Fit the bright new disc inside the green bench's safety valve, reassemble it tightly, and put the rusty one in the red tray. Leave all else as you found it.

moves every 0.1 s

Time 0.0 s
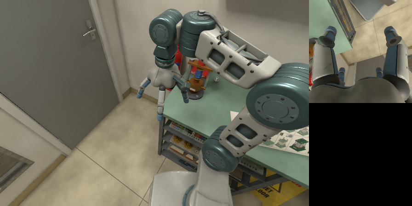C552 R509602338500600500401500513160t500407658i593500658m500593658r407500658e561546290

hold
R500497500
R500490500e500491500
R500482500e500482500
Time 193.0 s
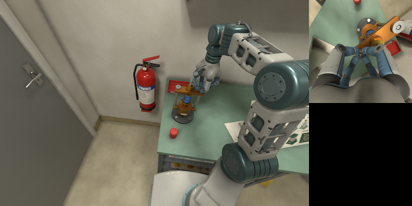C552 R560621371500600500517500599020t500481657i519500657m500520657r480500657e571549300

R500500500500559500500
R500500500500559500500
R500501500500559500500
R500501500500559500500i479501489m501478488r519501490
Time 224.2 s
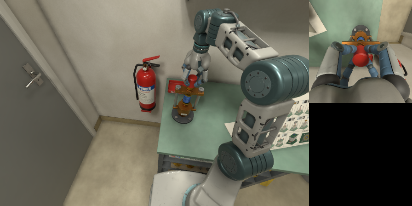C552 R546613373500600499440501580035t500474656i527500657m500528657r473500656e566550304

R499520500
R500514500
R501507500
Rt500525487i461500475m499460474r535500478
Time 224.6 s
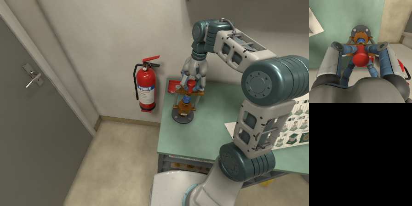C552 R546619373500600500440500580035t500474656i527500657m500528657r473500656e567550304

Rt500519491i468500482m499467481r528500485
Rm499467482r527500485
R500501500m499467482
R500504500i468500483m499467482
R500507500t500521490i467500481m499465480r529500484
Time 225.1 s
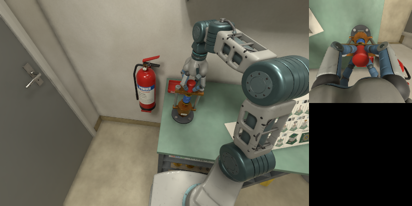C552 R546620373500600500440500580036t500473656i528500657m500528657r473500656e567550304

R500510500t500523489i463500478m499462477r533500481
R500512500t500526486i460500474m499459473r537500477
R500514501t500528485i458500473m500458473r539500475
R500515501
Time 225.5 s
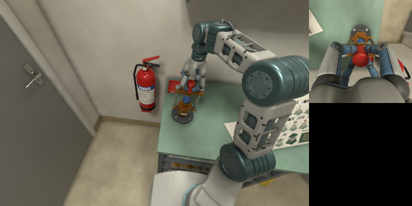C552 R546620374500600501440499580035t500474656i527500657m500528657r473500656e567550305

hold
hold
R500506500
R500498500
R500497500
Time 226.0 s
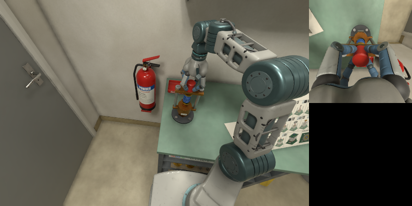C552 R546620373500600500440500580035t500474656i527500657m500528657r473500656e567550304

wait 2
R500498500t500515493i477500489m500477489r521500490
R500499500t500501500i499500500m500501500r499500500
Rt500498500i502500500m500502500r498500500
Rt500496500i504500500m500504500r496500500
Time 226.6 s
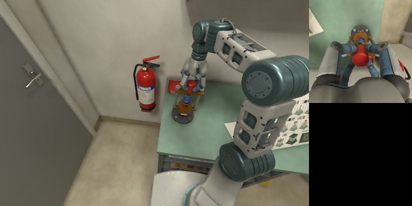C552 R546620373500600500440500580041t500471657i530500658m500531657r470500657e567550304

Rt500491500i509500500m500508500r492500500
Rt500490500i509500499m500508500r491500500
Rt500494500i506500500m500505500r494500500
hold
R500499500
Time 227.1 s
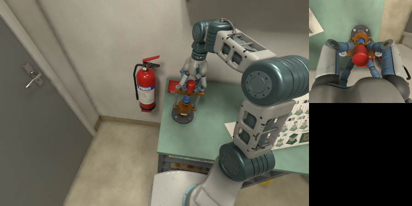C552 R546619373500600500440500580057t500462657i538500657m500538657r462500657e567550304

R500494500
R500487500
R500480500
R500473498
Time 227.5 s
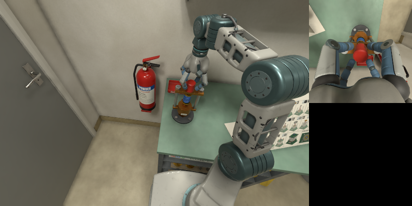C552 R546614373500600500440500580057t500462657i539500658m500538657r462500657e566550304

R500464492
R499460483
R497463472
R495472462
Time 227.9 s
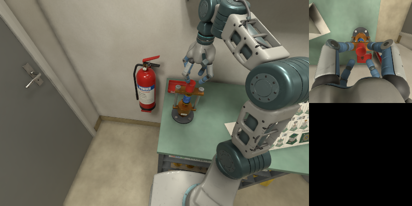C552 R545600368500600500440500580057t500462657i539500658m500538657r462500657e567548298

R491486455
R490498455
R493509465
R497514478
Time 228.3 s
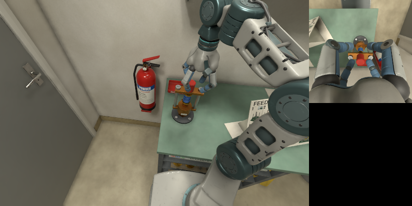C552 R542596349500600501440500580057t500462657i539500658m500538657r462500657e571546284

R499510490
R500503497
hold
hold
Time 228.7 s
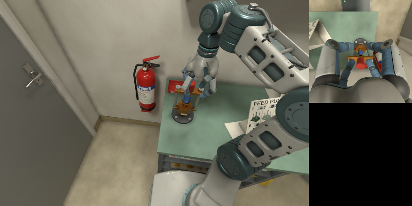C552 R542599346500600500440500580057t500462657i539500658m500538657r462500657e573546282

hold
hold
hold
hold
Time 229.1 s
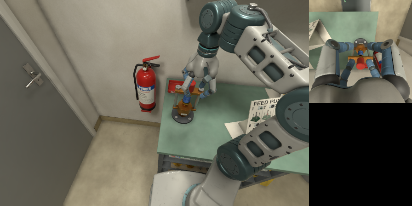C552 R542599346500600500440500580057t500462657i539500658m500538657r462500657e573546282

hold
hold
hold
hold
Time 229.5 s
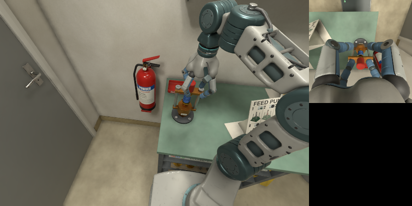C552 R542599346500600500440500580057t500462657i539500658m500538657r462500657e573546282

done
